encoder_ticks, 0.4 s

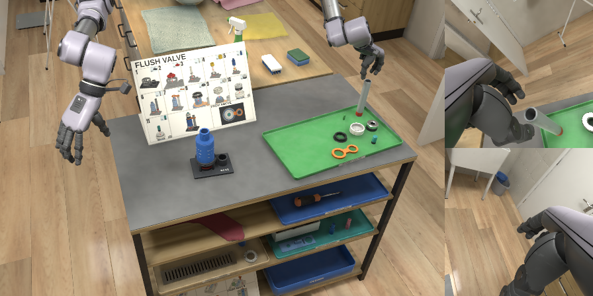R joints 44 -7 53 154 67 -143, 704 -141 1159, 0 0 -100, 87 -50 0, 96, tips 15 -12 123, 26 105 124, 5 106 125, -16 106 122, -40 102 103. L joints -25 52 79 24 -80 130, 181 710 1047, 0 0 -100, 61 -79 0, 41, tips 14 -19 125, 23 -75 125, 5 -74 125, -11 -40 66, -27 -37 60. Torso joints 772. Base. Camera 1513 218 1916, -73 -2 -68, -3 100 0
2546,1973,2652,3798,2807,421,96,15,-12,123,26,105,124,5,106,125,-16,106,122,-40,102,103,1766,2636,2944,2316,1142,3526,41,14,-19,125,23,-75,125,5,-74,125,-11,-40,66,-27,-37,60,772,0,0,2048

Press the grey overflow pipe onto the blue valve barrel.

2546,1973,2652,3797,2807,422,96,15,-12,123,26,105,124,5,106,125,-16,106,122,-40,102,103,1842,2566,2835,2246,1181,3475,34,15,-21,125,23,-72,125,5,-73,125,-11,-39,66,-27,-38,60,772,0,0,2048
